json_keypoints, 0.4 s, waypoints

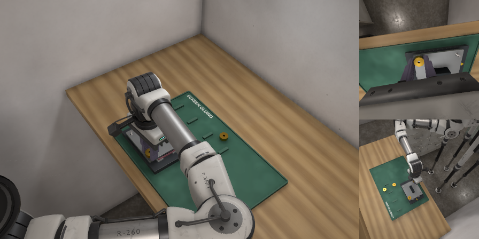R 578 230 54, 0 0 -100, -29 96 0, 25. Base. Camera 399 -345 819, 29 62 -73, 91 -41 1
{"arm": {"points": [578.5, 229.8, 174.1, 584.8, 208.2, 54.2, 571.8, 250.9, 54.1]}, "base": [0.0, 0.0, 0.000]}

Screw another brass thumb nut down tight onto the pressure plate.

{"arm": {"points": [578.3, 230.4, 174.1, 567.0, 214.5, 54.1, 589.1, 246.1, 54.0]}, "base": [-0.1, -0.1, 0.000]}
